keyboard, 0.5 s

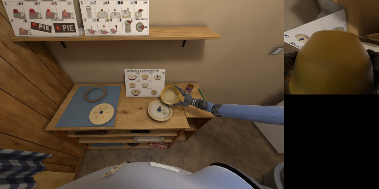R 273 685 586, -76 26 60, -30 68 -67, 142, tips 0 -79 177, 15 81 177, -15 92 177. Base. Head 0 49. Camera 836, 0 75 66, 100 1 0

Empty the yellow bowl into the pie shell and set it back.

> d43 f19 s2 k22 e5 j11 x15
